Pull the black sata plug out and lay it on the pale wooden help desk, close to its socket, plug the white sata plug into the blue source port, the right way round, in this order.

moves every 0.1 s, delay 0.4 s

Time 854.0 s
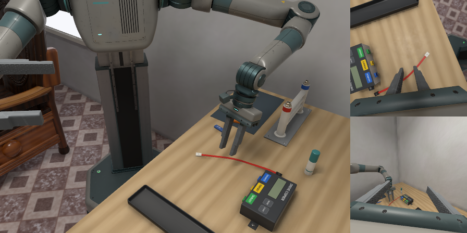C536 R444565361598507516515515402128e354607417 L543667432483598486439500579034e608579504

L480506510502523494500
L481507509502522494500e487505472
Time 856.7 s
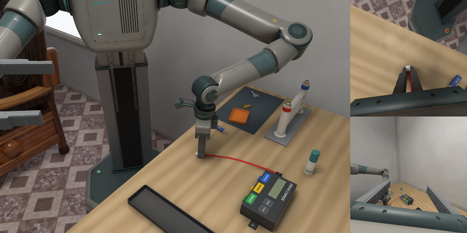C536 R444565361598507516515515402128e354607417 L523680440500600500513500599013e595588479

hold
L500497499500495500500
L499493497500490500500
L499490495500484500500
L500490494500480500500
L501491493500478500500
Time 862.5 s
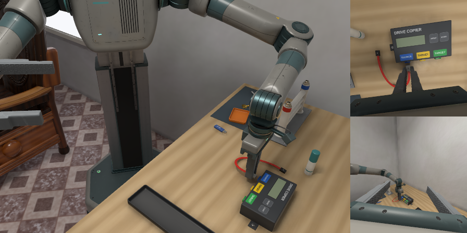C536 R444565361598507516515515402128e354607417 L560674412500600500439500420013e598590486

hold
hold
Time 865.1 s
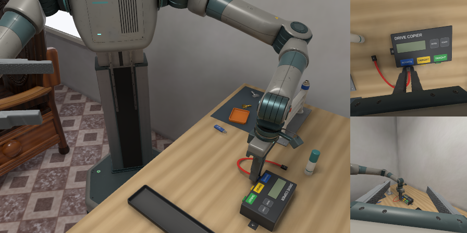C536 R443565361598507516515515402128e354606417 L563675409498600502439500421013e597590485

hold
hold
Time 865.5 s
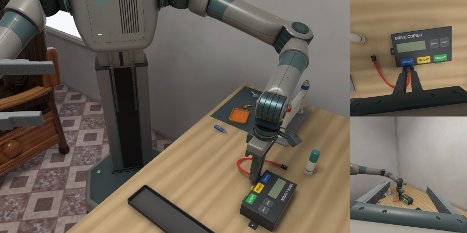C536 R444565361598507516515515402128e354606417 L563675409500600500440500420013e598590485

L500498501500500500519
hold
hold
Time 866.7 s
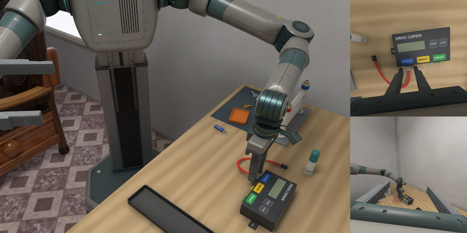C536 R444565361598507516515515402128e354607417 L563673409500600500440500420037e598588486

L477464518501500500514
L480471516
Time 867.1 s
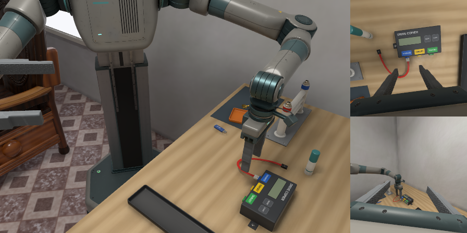C536 R444565361598507516515515402128e354607417 L558659413500600499440499420074e601584488

hold
hold
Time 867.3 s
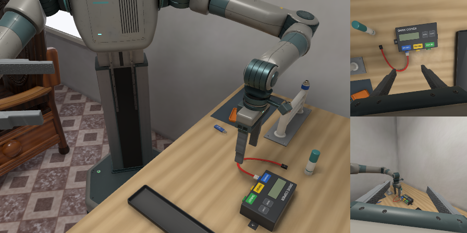C536 R444565361598507516515515402128e354606417 L554653417500600499440499420088e601581488

hold
hold
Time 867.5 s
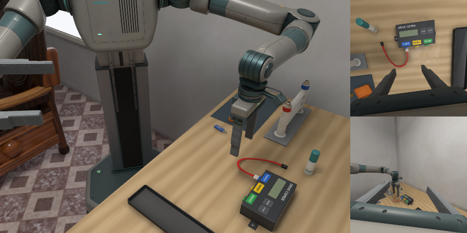C536 R444565361598507516515515402128e354606417 L551649419500600499440500420088e601579488

hold
hold
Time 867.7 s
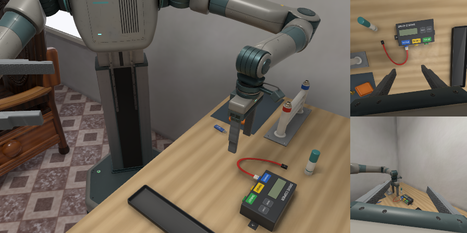C536 R444565361598507516515515402128e354606417 L549647420500600500440500420088e602579487

hold
hold
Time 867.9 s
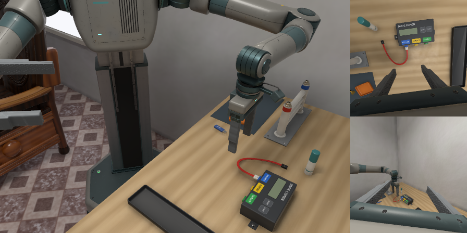C536 R444565361598507516515515402128e354606417 L549647420500600500440500420088e601579487

hold
hold
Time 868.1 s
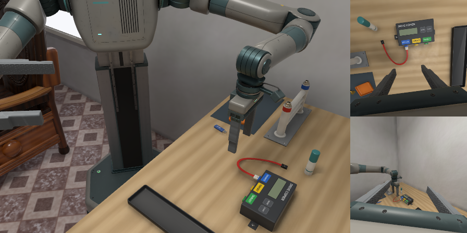C536 R444565361598507516515515402128e354606417 L549647420500600500440500420088e601579487

hold
hold
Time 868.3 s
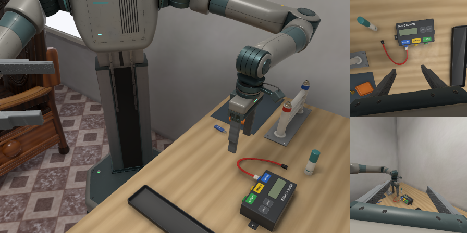C536 R444565361598507516515515402128e354606417 L549647420500600500440500420088e601579487

hold
hold
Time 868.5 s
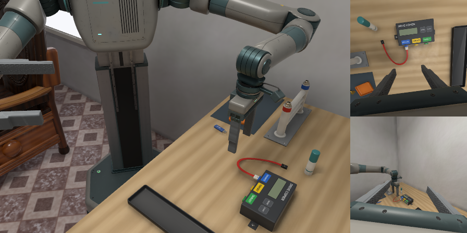C536 R444565361598507516515515402128e354606417 L549647420500600500440500420088e601579487

done
